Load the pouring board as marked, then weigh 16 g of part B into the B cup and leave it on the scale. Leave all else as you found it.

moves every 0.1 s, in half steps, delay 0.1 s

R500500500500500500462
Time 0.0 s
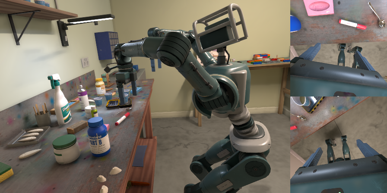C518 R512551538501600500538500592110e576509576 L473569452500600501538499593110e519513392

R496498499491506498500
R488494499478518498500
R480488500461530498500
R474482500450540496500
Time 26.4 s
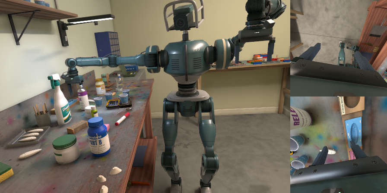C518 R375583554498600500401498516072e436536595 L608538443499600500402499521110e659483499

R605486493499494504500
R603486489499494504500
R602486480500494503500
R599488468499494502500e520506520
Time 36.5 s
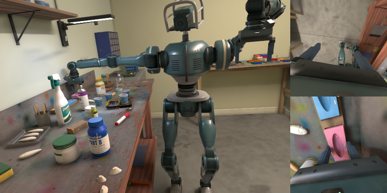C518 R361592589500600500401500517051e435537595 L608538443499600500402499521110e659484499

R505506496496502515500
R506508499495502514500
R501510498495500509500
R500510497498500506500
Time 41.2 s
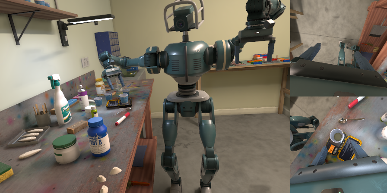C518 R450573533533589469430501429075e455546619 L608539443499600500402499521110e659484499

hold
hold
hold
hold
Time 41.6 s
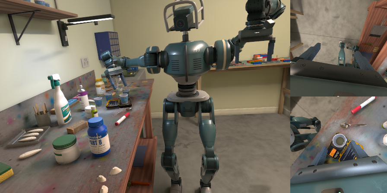C518 R453573531534588468432500427075e454546618 L608538443499600500402499521110e659484499

R505518494500500500497
R510534487500500500496
R512544484
R512544484500500500497
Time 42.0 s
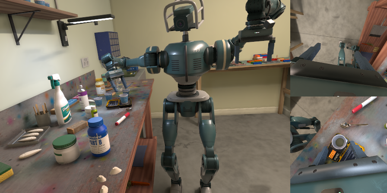C518 R455577529534588468432500427071e454546618 L608538443499600500402499521110e659484499

R513538487
R511530489500500500497
R510526490e497506498
R509522492500500500497
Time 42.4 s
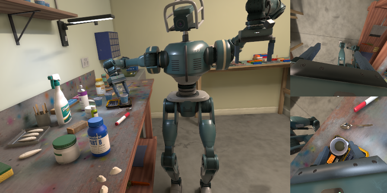C518 R457585527534588468432500427065e453545617 L608538443499600500402499521110e659484499

R504512495
R501504498500500500497
hold
R500500500500500500497
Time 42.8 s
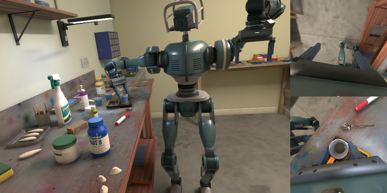C518 R458588526534588468432500427059e453546617 L608538443499600500402499521110e659484499

hold
R500500500500500500497
hold
R500500500500500500497
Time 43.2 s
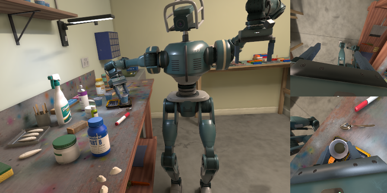C518 R458588526534588468432500427053e453546617 L608538443499600500402499521110e659484499

hold
hold
hold
R498476503500502500497
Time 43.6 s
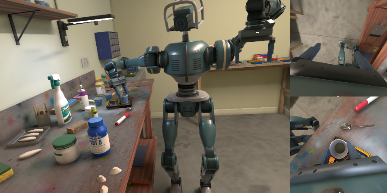C518 R458588526534588468432500427050e453546617 L608538443499600500402499521110e659484499

R491450505500504500496
R470432512500512500500
R450424522500522500500e508504506
R437422529500528500500
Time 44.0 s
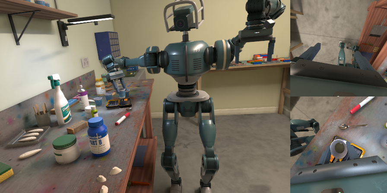C518 R453576528532588466427500432047e453545617 L608538443499600500402499521110e659484499

R430424532500530500497
R425424531500532500496
R424428529500532500500
R417436529500534500500e487486490
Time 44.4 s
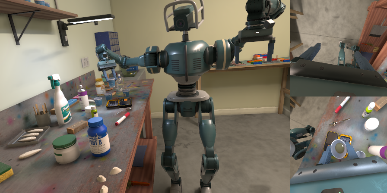C518 R438559535523588459413500451044e454544618 L608539443499600500402499521110e659483499

R409446526500534500500
R401458517500534500500
R395470512500534500500e484458485 Le500498500
R391484506499534502500e482456481
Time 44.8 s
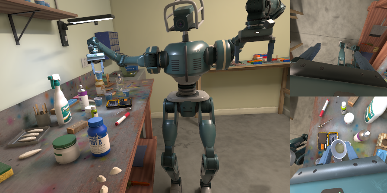C518 R417548539513588455403501474043e451540615 L608538443499600500402499521110e659484499

R388494501499532502500
R386508497499534502500
R388522491502534501500
R393534485502534501500
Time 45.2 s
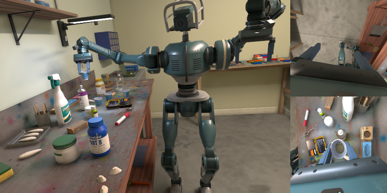C518 R393548540501588452400501499043e445533610 L608538443499600500402499521110e659484499

R395546479502536501500
R403558475500536503500
R412568470500534503500
R417572466500532503500
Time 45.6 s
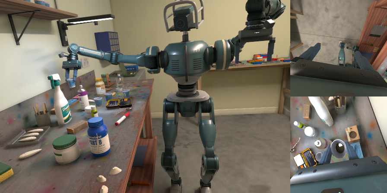C518 R371558535489588454403501525043e439532600 L608538443499600500402499521110e659484499

R423576465502532501500
R425576467502532501500
R431574469500528503500
R453564479500520503500
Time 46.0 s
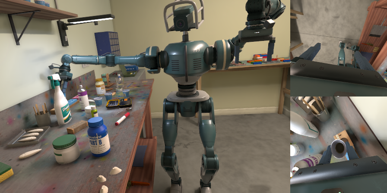C518 R355574528479588458412501547043e433534589 L608538443499600500402499521110e659484499

R475548490502510501500
R491526498500504500500
R498510499
hold
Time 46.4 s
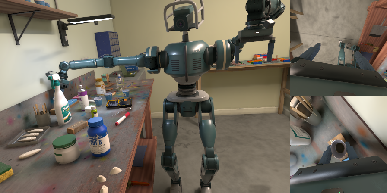C518 R350582527476588460415501553043e430535583 L608538443499600500402499521110e659484499

hold
hold
R499514502
R499528504
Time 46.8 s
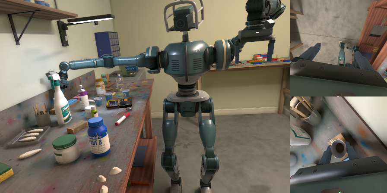C518 R350583527475588460415501553043e430535583 L608538443499600500402499521110e659484499

R500534503
R500530500
R500516500
R500504500
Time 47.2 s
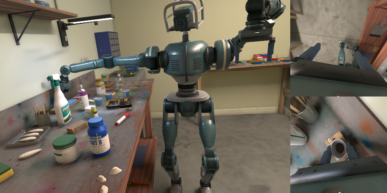C518 R350589527475588460415500553043e430536583 L608538443499600500402499521110e659484499

hold
R500500500
hold
R500504500
